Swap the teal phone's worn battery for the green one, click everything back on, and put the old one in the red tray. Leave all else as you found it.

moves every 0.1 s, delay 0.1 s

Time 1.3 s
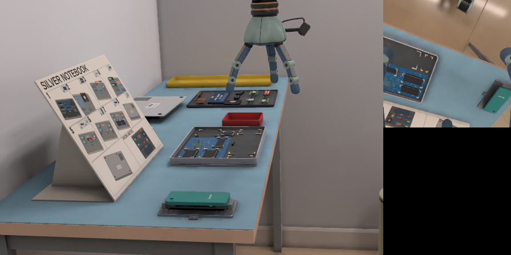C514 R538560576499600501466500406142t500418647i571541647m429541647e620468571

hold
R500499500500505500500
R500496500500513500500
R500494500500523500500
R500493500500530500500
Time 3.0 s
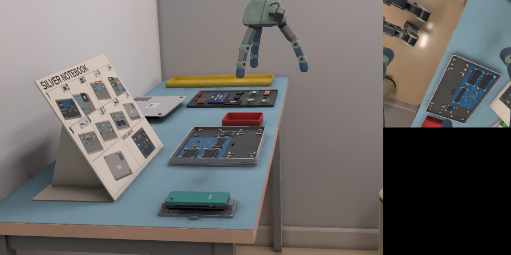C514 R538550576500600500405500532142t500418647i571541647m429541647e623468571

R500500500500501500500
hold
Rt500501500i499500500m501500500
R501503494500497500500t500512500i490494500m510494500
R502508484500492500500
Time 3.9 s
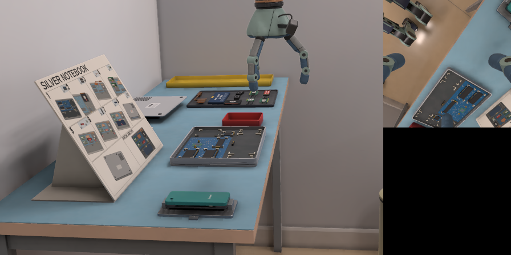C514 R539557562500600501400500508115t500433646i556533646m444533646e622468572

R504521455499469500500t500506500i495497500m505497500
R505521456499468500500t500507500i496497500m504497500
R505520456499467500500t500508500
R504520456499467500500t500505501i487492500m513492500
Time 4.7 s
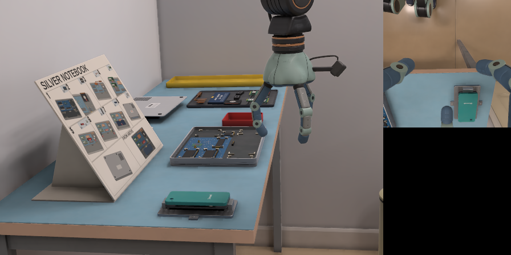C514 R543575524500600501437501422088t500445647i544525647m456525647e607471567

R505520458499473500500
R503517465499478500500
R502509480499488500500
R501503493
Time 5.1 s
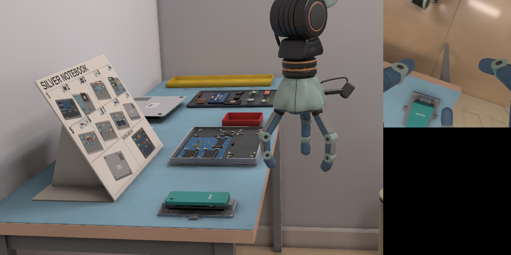C514 R544583507500600501469501405093t500445647i547527647m453527647e599474558

hold
hold
R499500501500500500500
B505500500
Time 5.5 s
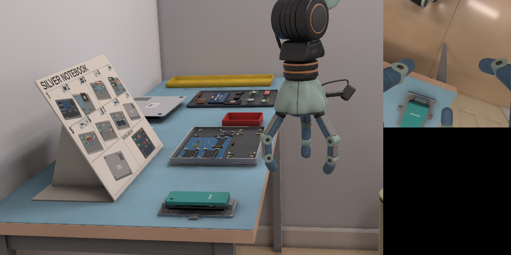C514 R544583507500600500470500405093t500445647i547527647m453527647e598475557

R500500500 B516500500
B531499500
B545499501
B554499501
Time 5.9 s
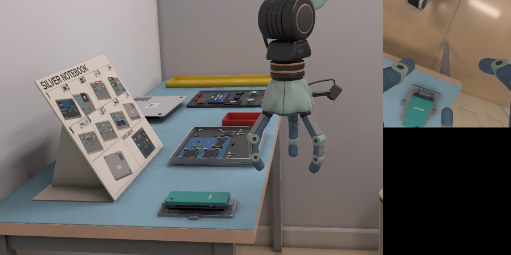C514 R536583510500600500470500405093t500445647i547527647m453527647e592475559

B557499501
B555499500
R501499500 B549500500
B538500501
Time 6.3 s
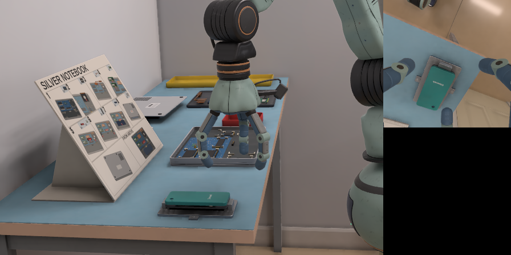C514 R514583518500600500470500405093t500445647i547527647m453527647e570475568

B523500501
hold
hold
hold
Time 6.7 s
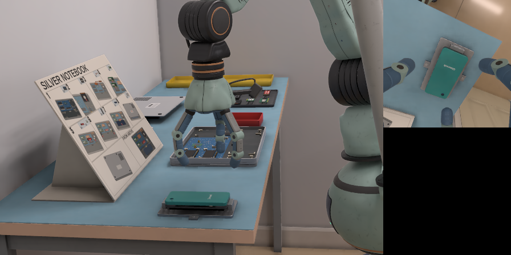C514 R506583521500600500470500405093t500445647i547527647m453527647e559475572

hold
hold
hold
hold
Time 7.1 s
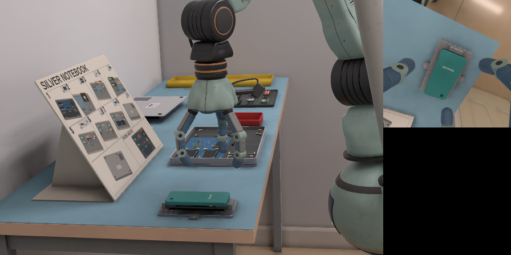C514 R506583521500600500470500405093t500445647i547527647m453527647e560474571

R494508498500499500500
R487516496500498500500
R482525493500496500500
R481529492500495500500
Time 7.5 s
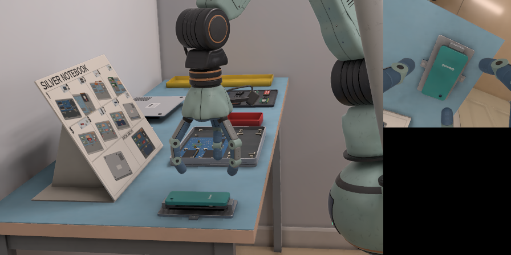C514 R503587520500600500472500404093t500445647i547527647m453527647e557476569

R484531494500495500500
R487528496499495501500
R493522498
R498515499500498500500t500506500i495497500m505497500
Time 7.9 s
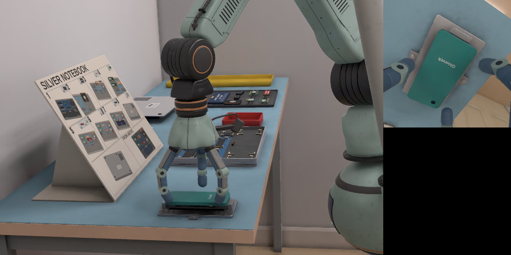C514 R496600517500600500480500402093t500445647i547527647m453527647e547482562

R500509500t500512500i490494500m510494500
Rt500512500i490494500m510494500
Rt500499500i490494500m510494500
R499500499t500502499i498499499m502499499
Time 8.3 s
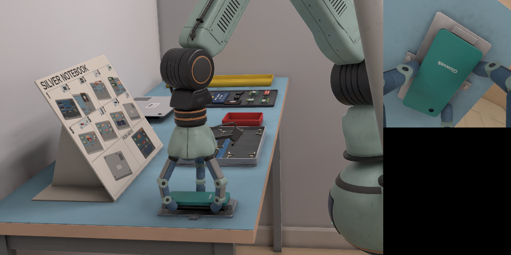C514 R496603517500600500481500402075t500452647i539522647m461522647e545484561

Rt500512498i488493497m512493497
Rt500523495i477487492m523487492
R500500500t500528493i473484489m528484489
Ri478485491m522484491
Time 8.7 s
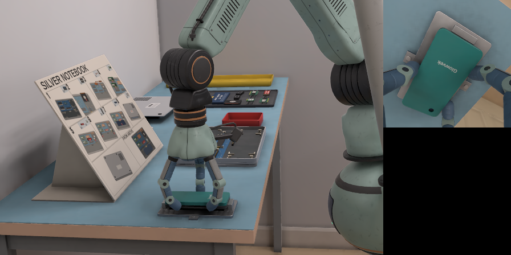C514 R496603517500600500481500402063t500453646i530520645m470520645e545484561

Rt500531492i479482491m520482491
Ri482482491m517482491
Rt500530492i482481491m517481491
Ri483481491m516481491
hold
R500498500i484480491m515480491
R500496500
R500495500
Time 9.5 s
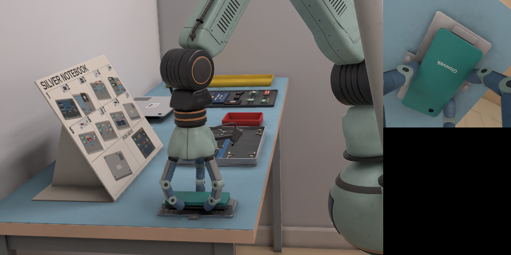C514 R496603517500600500481500402058t500453646i526519645m474519644e545484561

R500496500i479484490m521484490
R500494500
R500492500
R500489500
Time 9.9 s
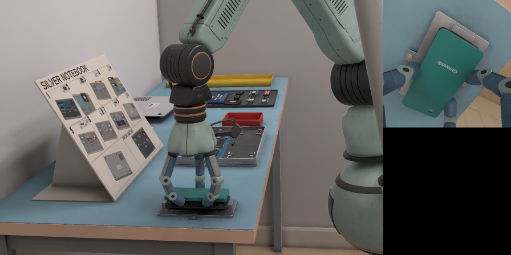C514 R496601517500600500481500402055t500454646i523520644m477520644e546483562

R500486500
R500490500
hold
hold
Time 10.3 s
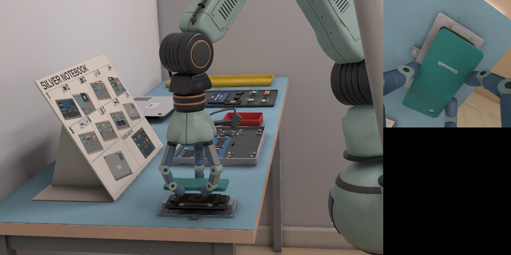C514 R496596517500600500481500402055t500454646i523520644m477520644e548482563

R498498512t500527494i485485493m514485493
R496495526t500522495i490487495m509487495
R495495540t500519497i494489497m506489497
R494497548t500517497i496491498m503491498
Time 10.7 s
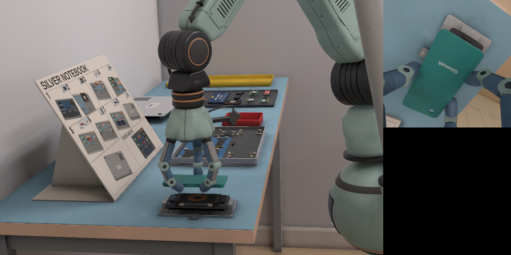C514 R495595522500600500481500402055t500454646i523520644m477520644e549480566

R492499551t500515498i498492499m502492499
R492501551t500514498i499493499m501493499
R493505551t500513498i499493499m501494499
R493510547t500512498i499493499
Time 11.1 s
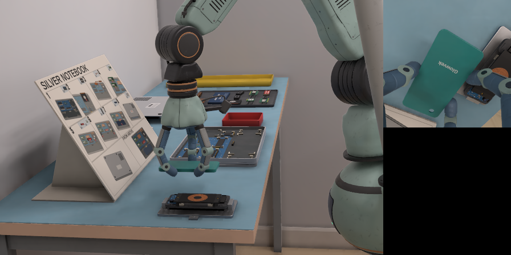C514 R492595544500600500481500402058t500454646i525521645m475521645e552478575

R494517539i499494499m501494499
R495522530t500511499
R498522519
R499516509t500510499i500494500m501494500
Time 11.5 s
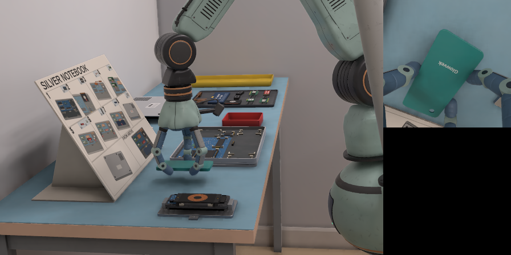C514 R490602562500600500481500402059t500454646i525521645m475521645e550479579

R500510503m500495500
R500506500
Ri501494500m499494500
hold
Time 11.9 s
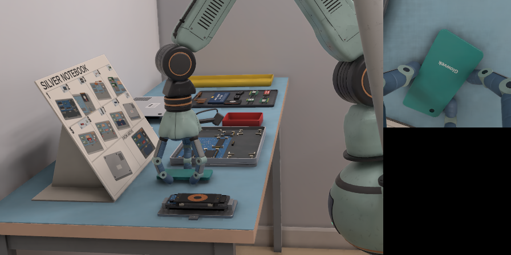C514 R489606564500600500481500402059t500454647i526521645m474521645e547481580

hold
R500501500t500505500i500497500m499497500
Rt500501500i499500500m501500500
R500500500t500498500i502501500m498501500
Rt500496500i504502500m496502500
R500497500t500490500i517507501m484507501
R500493500t500486500i523508501m477508501
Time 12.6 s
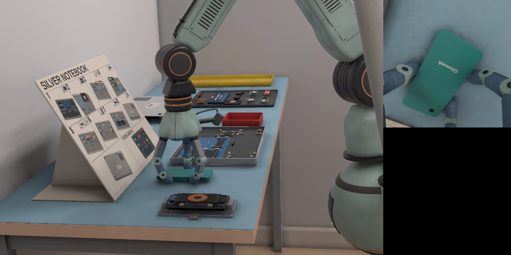C514 R489606564500600500481500402063t500451647i527523645m474523645e547481580

R500485500t500493500i517504501m483505501
R500478499t500502500i507501500m492501500
R500475499t500506500i501499500m498499500
R500477500i500499500m500498500
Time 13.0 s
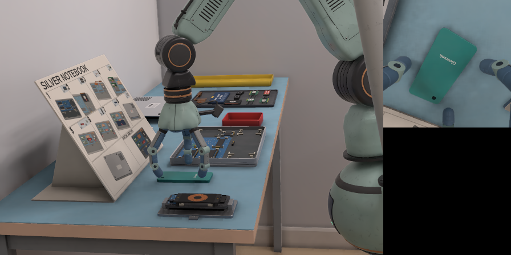C514 R489600564500600500481500402096t500441647i547528647m454529646e551478580

R500486500m500499500
R500495500
hold
hold
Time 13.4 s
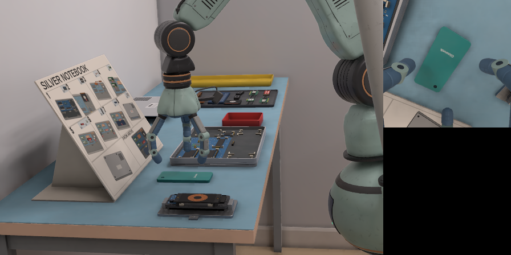C514 R489594564500600500481500402093t500446647i547528647m453527646e554476581

Rt500499500i501500500m499500500
Rt500492501i507504501m493504501
Rt500484502i516509502m484509502
Rt500475500i520512500m479512500
Rt500483499i517509498m483510499
Rt500488497i509505498
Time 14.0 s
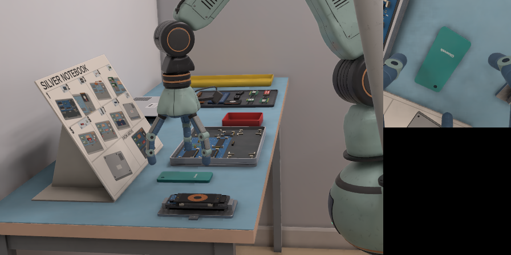C514 R489594564500600500481500402126t500429649i562536649m438536648e554476581

hold
Rt500498500
hold
R500498499t500513501i490494500m510494500
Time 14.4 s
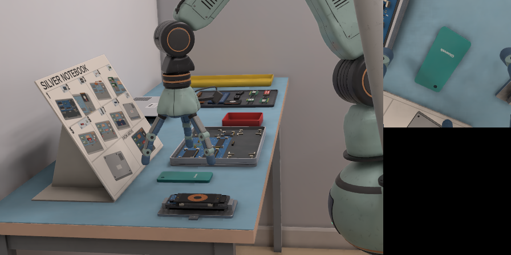C514 R489594564500600500481500402142t500417646i571541647m429541647e554476581

R501494496t500512500
R501491492499502501500t500510499i491495499m509495499
R502490487499504502500t500506499i491495499m508495499
R503491483499505502500t500506500i490494500m509494500
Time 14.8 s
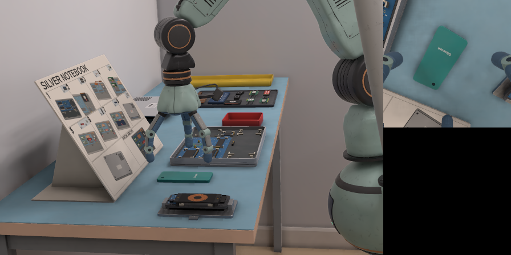C514 R490592562500600500480500402124t500430647i561535647m439535647e556476581

R504493481499506502500t500505500i489494500m510494500
R504495480499507502500t500506500i489494500m510494500
R503496480500508502500t500507500i489494500m510494500
R503497480500508502500t500508500i489494500m510494500
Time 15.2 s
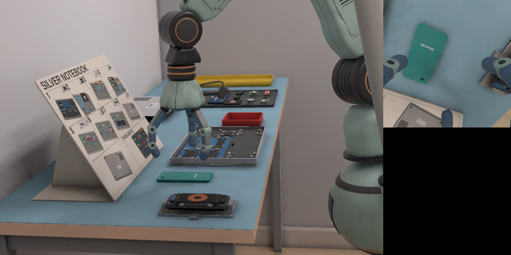C514 R491588554496600499471498404102t500437647i548528646m450529647e559475580

R504498480499508502500t500508500i489494496m510494498
R504499480499508503500t500509500i490494492m510494494
R504500480500508503500t500509500i495497494m510495491
R504501479500508503500t500509499i496498494m505497494
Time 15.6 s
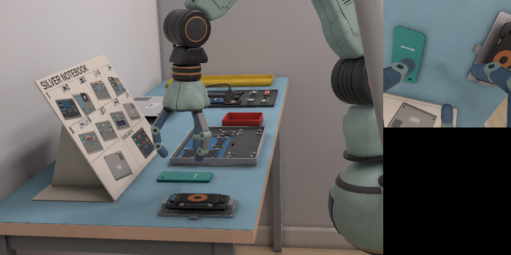C514 R492587546492600499460496409074t500447647i535520643m463521644e560474578

R503501480499508503500t500511493m503499496
R503501480499508503500t500511491i500499500m499500500
R504501480500508502500t500503501i496497499m504497498
R503502480500508502500t500499501i500500499m500500499
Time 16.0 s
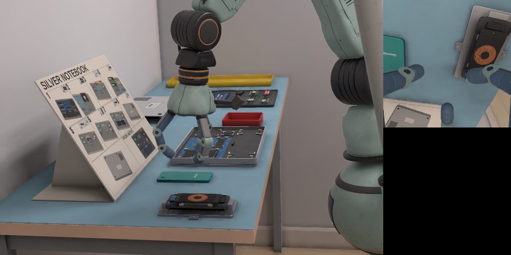C514 R494588537488599500449494414058t500461641i531518637m469518638e559474576

R503504480500508503500t500502497i500501500m500501500
R504506481500507503500t500505496i498499499m503499499
R504508482500506502500t500502497i501500500m499500500
R503510483500505501500t500501498i501500500m499500500
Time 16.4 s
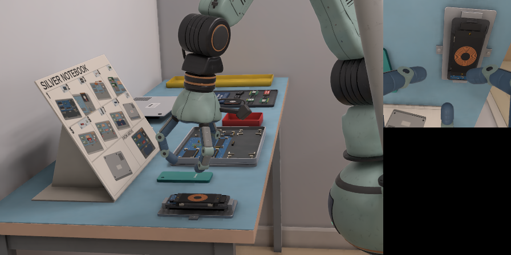C514 R495589528484599502439492421055t500463639i530518637m470518637e558475572

R502511486500504501500t500500498
R501511489
R501510493
R501507496
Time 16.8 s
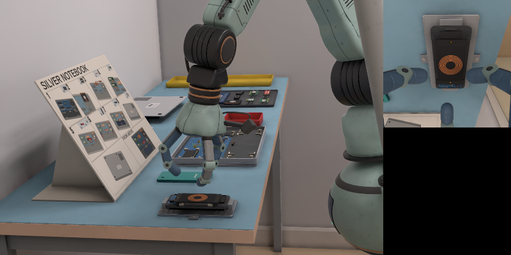C514 R496594522483598503435491425055t500464637i531517637m469518637e554477567

hold
hold
hold
R496504501
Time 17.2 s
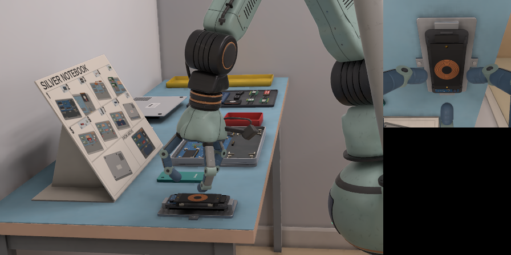C514 R496596521483598503435491424055t500464637i531518637m469518637e554478566

R493510502
R491515502
R493517501
R496514501
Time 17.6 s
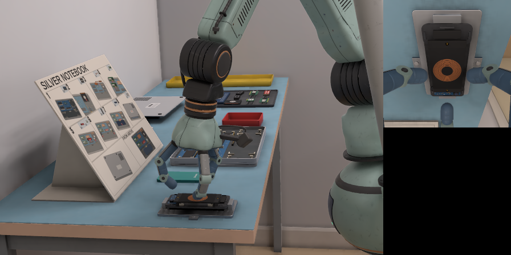C514 R493601521483599503435491424055t500464637i531518637m469518637e551480564

R498509501t500503498i495497495m505497495
R499505500t500512495i490494495m510494495
Ri490495496m510494496
R500501500t500501500i501500500m499501500
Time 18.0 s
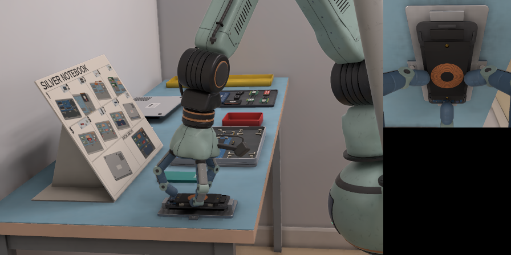C514 R493604522483599503435491424045t500469635i527516634m475514633e548482563

Rt500498501i499497499m498501500
Rt500500501i497496499m498501500
Rt500503499i494495496m503498497
Rt500506496i493495496m505497497
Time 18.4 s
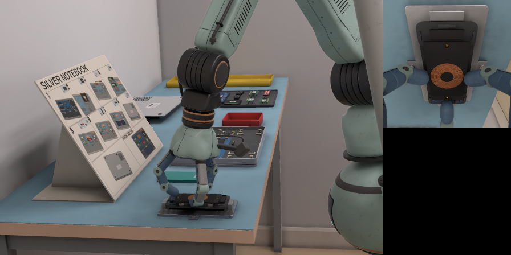C514 R492604522483599503435491424046t500467636i527516634m475514633e548482563

Rt500506495
Rt500506495i494495497m503498499
R500499500t500504497i497495498m500501500
R500497500m499501500
R500495500i496496498
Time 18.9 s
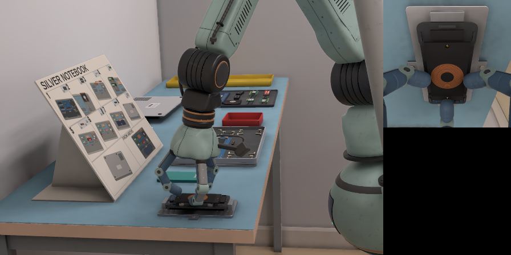C514 R493604522483599503435491424040t500469633i525516632m480511630e548482563

R500493500
R500490500
R500488500
R500488500
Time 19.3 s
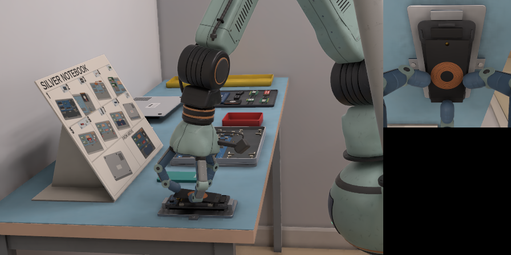C514 R493602522483598503435491425040t500469633i525516633m479512630e549481563

R500487500
R500491501
hold
hold
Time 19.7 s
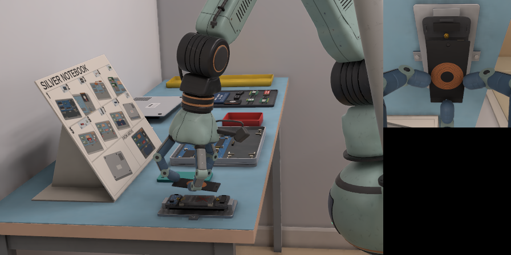C514 R492597522483598503435491424040t500469633i524516633m479512630e552479565

hold
R506498510
R512495521500500499500
R517495532499499497500
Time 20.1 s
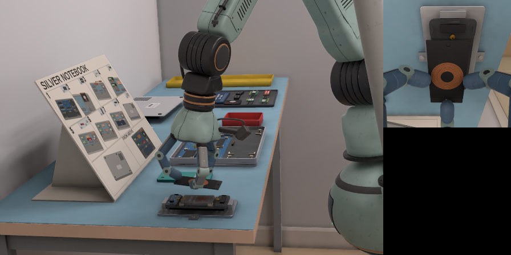C514 R494596525483599503435491424040t500469633i524516633m479512630e552479566

R519498538499499496500
R520507539499499496500
R519516535500499495500
R514523527500499496500
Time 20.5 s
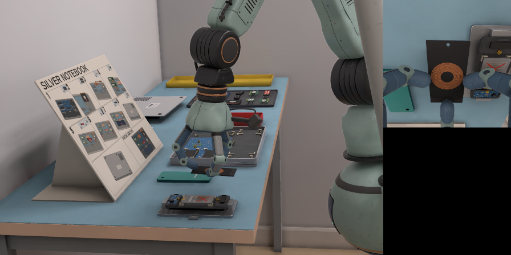C514 R503598540488599501436493424040t500469633i524516633m479512630e559474575

R509527518500499497500
R506524510
R503516505
R501509502
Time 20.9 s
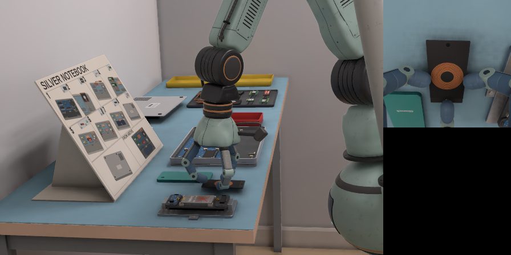C514 R506608547492600501437496423040t500469633i524516633m479512630e556476576

R500505501
R500502500
hold
hold
hold
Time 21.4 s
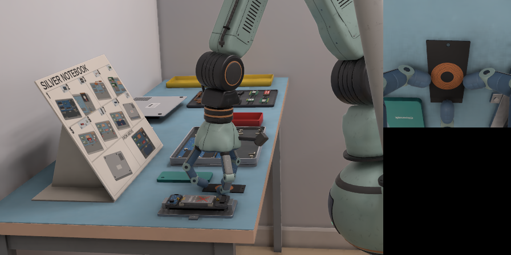C514 R507610548492600501436496423040t500469633i524516632m479512630e554477575

R500502500
R500504500
R500500500
hold
hold
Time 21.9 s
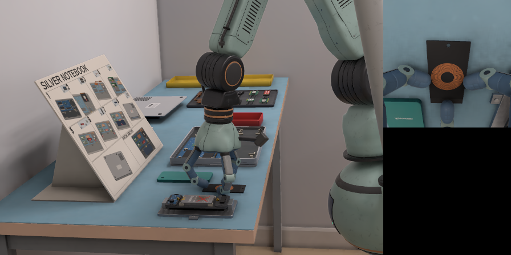C514 R507610548492600501436496423040t500469632i524517632m479512630e554477575

hold
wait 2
R500499500i497496499
Rt500501500i499499500
R500499500t500499501i501500500m499500500
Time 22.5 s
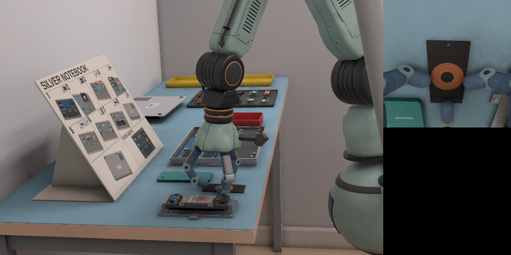C514 R507610548492600501436496423040t500469632i524517632m479512630e554477575

R500498500t500497504i503502501m497502500
R500497500t500495506i504503503m496503501
R500495500
R500490500t500498501i502501502
